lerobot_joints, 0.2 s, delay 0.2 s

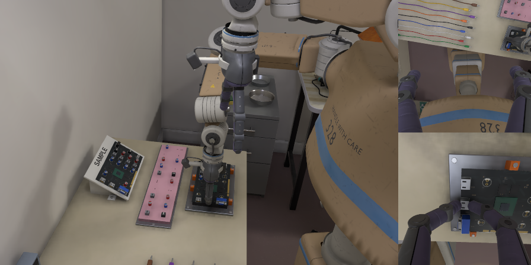R joints 88 33 -124 108 -57 -12 -96, 323 -258 41, 0 0 -100, -21 -98 0, 8, tips 0 -13 146, 0 12 146. L joints 158 -16 -133 74 -31 78 -72, 347 9 470, 0 0 -100, 0 -100 0, 126, tips 0 75 146, 0 -74 147. Torso joints 571. Base. Camera 493 626 848, -12 -83 -54, -99 11 6
{"right_j1.pos": 88.3, "right_j2.pos": 32.9, "right_j3.pos": -123.8, "right_j4.pos": 108.2, "right_j5.pos": -56.7, "right_j6.pos": -12.2, "right_j7.pos": -95.7, "right_grip.pos": 7, "right_thumb_x.pos": 0.0, "right_thumb_y.pos": -12.6, "right_thumb_z.pos": 145.6, "right_index_x.pos": 0.0, "right_index_y.pos": 12.4, "right_index_z.pos": 146.2, "left_j1.pos": 157.9, "left_j2.pos": -15.6, "left_j3.pos": -133.1, "left_j4.pos": 74.2, "left_j5.pos": -31.2, "left_j6.pos": 77.5, "left_j7.pos": -72.1, "left_grip.pos": 100, "left_thumb_x.pos": 0.0, "left_thumb_y.pos": 74.6, "left_thumb_z.pos": 146.0, "left_index_x.pos": 0.0, "left_index_y.pos": -74.1, "left_index_z.pos": 146.5, "t1.pos": 571.3, "forward.pos": 0.0, "left.pos": 0.0, "turn_left.pos": 0.0}

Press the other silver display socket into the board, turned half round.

{"right_j1.pos": 88.3, "right_j2.pos": 32.9, "right_j3.pos": -123.8, "right_j4.pos": 108.2, "right_j5.pos": -56.7, "right_j6.pos": -12.2, "right_j7.pos": -95.7, "right_grip.pos": 12, "right_thumb_x.pos": 0.0, "right_thumb_y.pos": -15.2, "right_thumb_z.pos": 145.6, "right_index_x.pos": 0.0, "right_index_y.pos": 14.9, "right_index_z.pos": 146.2, "left_j1.pos": 157.9, "left_j2.pos": -15.6, "left_j3.pos": -133.1, "left_j4.pos": 74.2, "left_j5.pos": -31.2, "left_j6.pos": 77.5, "left_j7.pos": -72.1, "left_grip.pos": 100, "left_thumb_x.pos": 0.0, "left_thumb_y.pos": 74.6, "left_thumb_z.pos": 146.0, "left_index_x.pos": 0.0, "left_index_y.pos": -74.1, "left_index_z.pos": 146.5, "t1.pos": 571.3, "forward.pos": 0.0, "left.pos": 0.0, "turn_left.pos": 0.0}
